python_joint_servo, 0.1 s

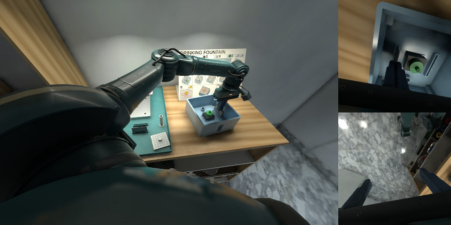R joints -4 118 35 124 -50 96 -134, 295 -294 320, 0 0 -100, 0 100 0, 110. L joints 90 21 -101 59 -85 81 -83, 593 160 70, 0 1 -100, -86 51 1, 3. Torso joints 353. Base. Head 43 46. Camera 88 56 482, 51 48 -71, 69 -73 0
right.servo_j([-0.065, 2.066, 0.603, 2.159, -0.870, 1.676, -2.341])
right.gripper.move(0.110)
left.servo_j([1.571, 0.368, -1.758, 1.032, -1.481, 1.419, -1.446])
left.gripper.move(0.003)
torso.move(0.353)
base.move(0.000, 0.000, 0.000)
head.move(0.757, 0.795)

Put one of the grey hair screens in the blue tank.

left.servo_j([1.569, 0.376, -1.757, 1.043, -1.484, 1.409, -1.452])
left.gripper.move(0.000)
